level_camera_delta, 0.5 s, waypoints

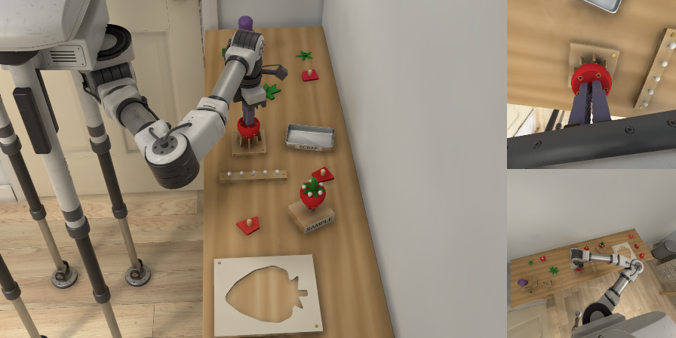R -21 1041 1178, 0 100 1, 41 1 -91, 5. Base. Camera 1133, -1 72 69, 100 1 0

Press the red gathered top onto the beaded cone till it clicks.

R500499500500500501518 B500500500
